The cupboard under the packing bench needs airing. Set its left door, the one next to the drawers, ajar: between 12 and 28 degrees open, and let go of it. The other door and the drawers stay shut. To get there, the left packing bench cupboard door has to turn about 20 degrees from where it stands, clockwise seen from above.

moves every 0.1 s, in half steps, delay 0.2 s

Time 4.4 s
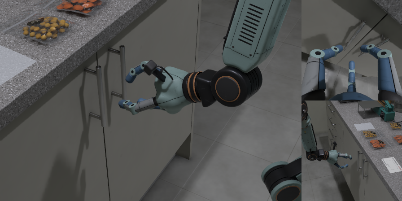C539 R486661458423545544550500587051t500466646i529517646m471517646e561550443

R444526530
R446524531500502500500t500505500i496498500m504498500
R453520528
R463516520t500505500i496498500m504498500
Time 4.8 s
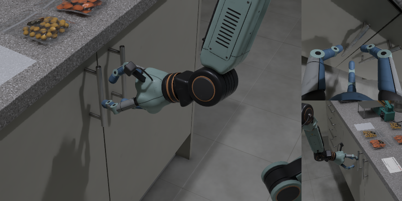C539 R475666464423546545550500586049t500467646i528516646m472517646e556557447

R476512514t500504500i496498500m504497500
R484506508t500504500i496498500m504497500
R491504504t500504500i496498500m504498500
R493500504t500504500i496498500m504498500
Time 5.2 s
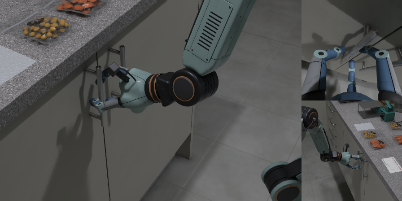C539 R468668468423545545551500586037t500474646i523514646m477513646e553561449

R493500504t500504500i496498500m504498500
R492500502t500504500i496498500m504498500
R494500501t500504500i496497500m504498500
R494498501t500504500i496497500m504497500
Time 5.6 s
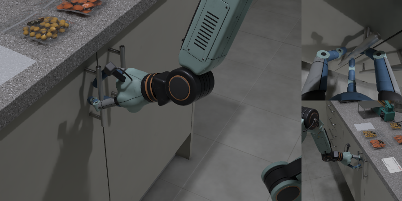C539 R467669468423546545551500586027t500479646i519511646m481511647e552562449

Rt500504500i496497500m504497500
R498500501t500504500i496498500m504497500
Rt500504500i496498500m504498500
Rt500504500i496498500m505498500
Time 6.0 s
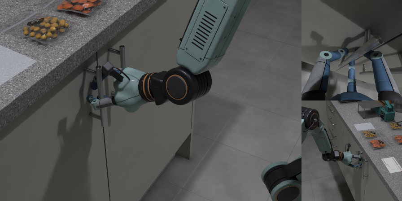C539 R466669469423546545550500586017t500484646i514508647m486508647e552562449

Rt500504500i496497500m505498500
Rt500504500i496497500m505497500
Rt500504500i496497500m505497500
Rt500504500i495498500m505497500
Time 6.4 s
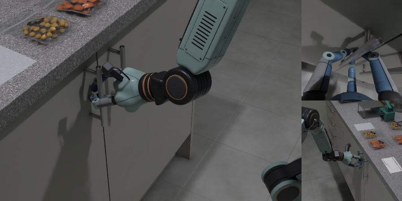C539 R466669469423545545550500586006t500489646i510505647m491505647e552562449

R502500499t500504500i495498500
R505500497t500505500m503498499
R510500493500502500500t500504498i494497496m507496496
R516500488500504500500t500507496i490495494m511494494
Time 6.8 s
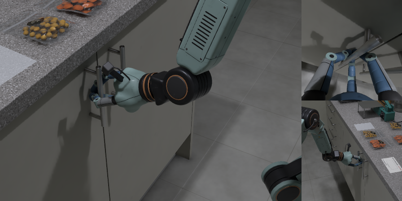C539 R466669468423545545550500586000t500492647i507504648m493504648e552562449

R524500481500508500500t500517489i478487483m523486483
R534500474500510500500t500526482i468482471m533480470
R544500467500510500500t500530477i464480463m537478462
R551500459500512500500i464481464m536478462
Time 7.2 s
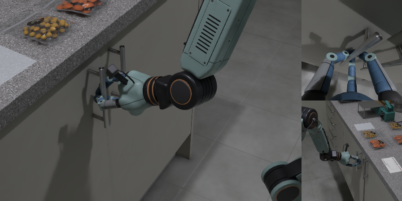C539 R470669465425545549555500584000t500493647i506502646m496504647e553561446

R552500456500514500500
R551498454499514498500m535479463
R549498455499514498500
R547500454500514500500
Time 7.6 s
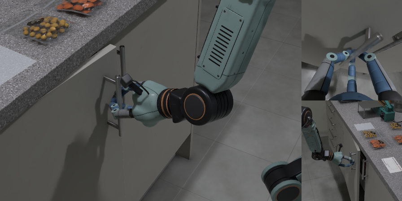C539 R480669457430545556563500578000t500494646i506502646m496503647e557560438

R543500456500514500500
R538500459500514500500t500528479
R533500463500512500500
R528500466500510500500
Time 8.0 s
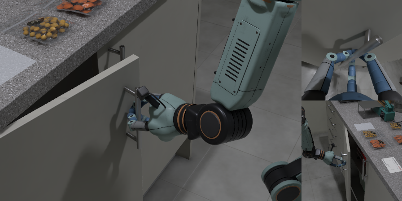C539 R490669448437545563570500571000t500494646i506502646m496503647e560561430

R522500471500510500500
R518500478500508500500
R513502482m535479463
R508502489500502500500
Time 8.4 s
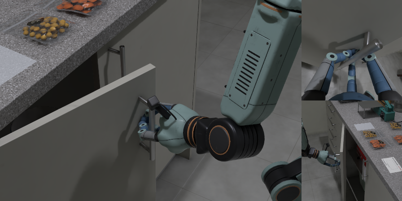C539 R495668442441545567575500566000t500494646i506502646m496503647e562562426

R504500496500502500500t500527480i466481466m534479465
Rt500521485i472485475m528483474
Rt500515490i479488483m521486482
Rt500509494i487492490m513491489
